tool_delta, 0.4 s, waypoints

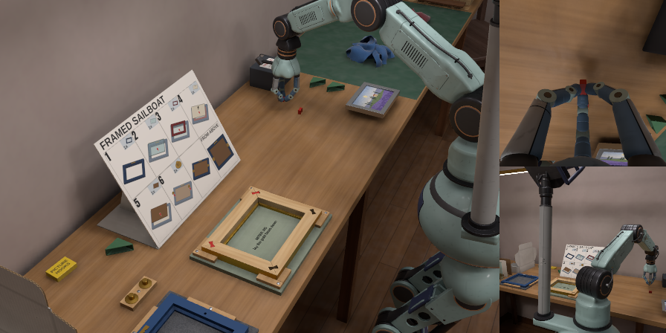R 111 968 1723, -3 100 3, 77 0 64, 5, tips 0 -10 147, 11 6 146, -8 4 147. Base. Camera 1021, 0 59 81, 100 0 0

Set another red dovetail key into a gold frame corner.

R420444459500535459495t500504498i494497497m506497497 B500500500
